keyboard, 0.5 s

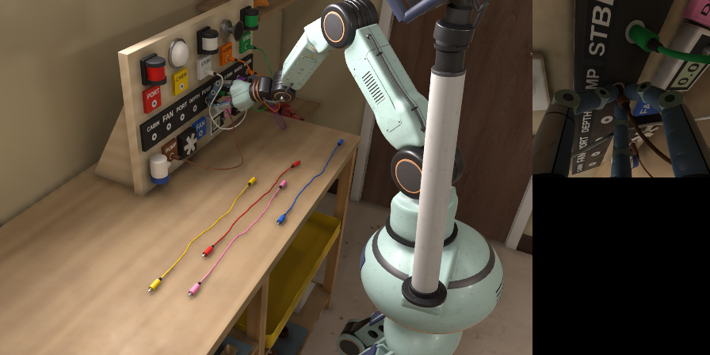R -139 706 1470, -87 37 32, 24 89 -39, 7, tips 0 -12 143, 10 6 144, -10 6 143. Base. Camera 877, 2 56 83, 100 -4 0

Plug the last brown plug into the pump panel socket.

> r1 s1 z37 thumb 0 -41 19 index 45 26 30 middle -46 26 29
